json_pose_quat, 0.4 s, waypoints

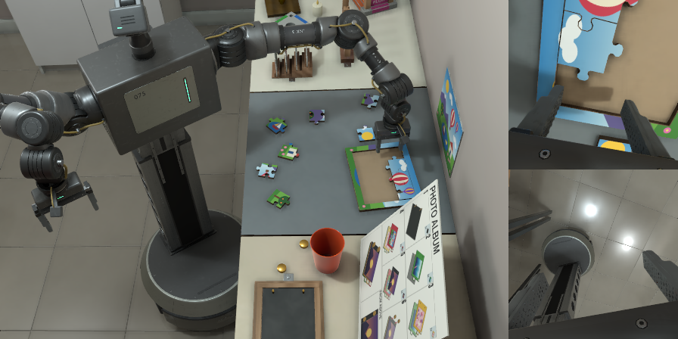R 414 -367 1358, 0 0 -100, 0 -100 0, 110. L 399 660 943, -1 0 -100, -42 -91 0, 68. Base. Camera 1416 -296 2557, -57 25 -78, 49 87 -8
{"right": {"position": [0.414, -0.367, 1.358], "rotation": [0.000, -1.000, 0.000, 0.000], "gripper": 0.110}, "left": {"position": [0.399, 0.660, 0.943], "rotation": [0.001, 0.977, -0.215, -0.003], "gripper": 0.068}, "base": [0.000, 0.000, 0.000]}

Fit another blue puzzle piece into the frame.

{"right": {"position": [0.413, -0.367, 1.358]}, "left": {"position": [0.289, 0.651, 0.939], "rotation": [0.002, 0.978, -0.211, 0.001]}}
